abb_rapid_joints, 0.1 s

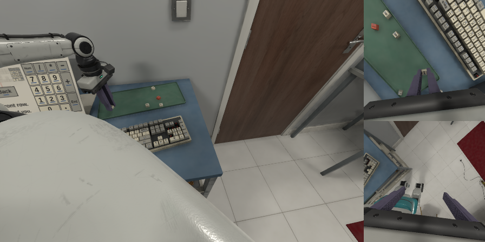R joints 161 40 -116 100 -36 106 -125, 314 -200 1265, 0 0 -100, 0 -100 0, 128. L joints 67 107 -80 100 94 -76 -68, 275 603 900, 1 1 -100, -87 -49 -1, 17. Torso joints 370. Base. Head 41 49. Camera 129 52 1336, 50 44 -75, 66 -75 0
T_ROB_R: MoveAbsJ [160.6,39.9,-115.9,99.6,-35.8,105.8,-125.0], vmax, fine, tool0;
T_ROB_R: g_MoveTo 128.0;
T_ROB_L: MoveAbsJ [67.0,107.0,-80.3,99.5,94.1,-76.4,-67.8], vmax, fine, tool0;
T_ROB_L: g_MoveTo 17.0;
Set_torso [369.7];
Set_base [0.0,0.0,0.0];
Set_head [41.2,48.7];

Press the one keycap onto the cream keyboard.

T_ROB_R: MoveAbsJ [160.6,39.9,-115.9,99.6,-35.9,105.8,-125.0], vmax, fine, tool0;
T_ROB_L: MoveAbsJ [67.1,106.7,-76.5,104.1,94.0,-80.2,-49.8], vmax, fine, tool0;
T_ROB_L: g_MoveTo 8.9;
Set_base [0.1,0.0,0.0];
